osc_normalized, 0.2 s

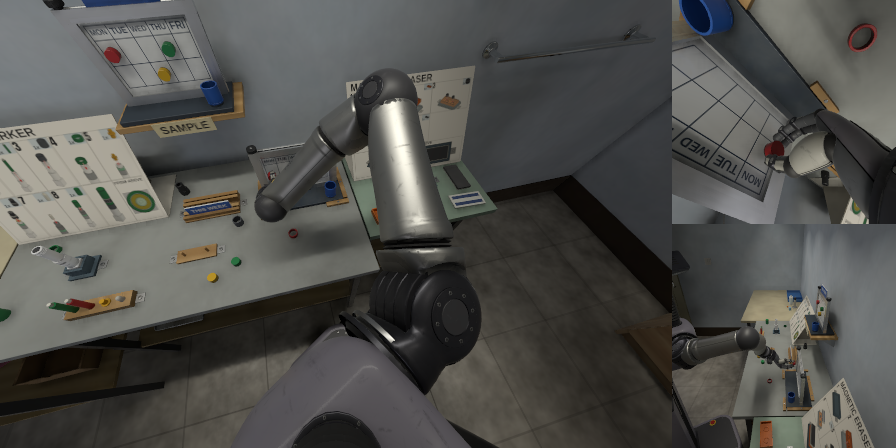R 558 -218 919, 87 -49 0, 8 15 -98, 19, tips 13 23 105, 20 55 106, 5 55 105, -9 34 53. Base. Head -43 59. Camera 101 -48 1411, 38 -35 -86, -68 -74 0

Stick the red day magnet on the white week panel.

[0.005, -0.005, 0.001, 0.001, 0.000, -0.007, 0.90, 0.000, 0.000, 0.000, 0.000, 0.000, 0.000, 0.000, 0.000, 0.000, 0.000, 0.000, 0.000, 0.000, 0.000, 0.000, 0.000, 0.000]
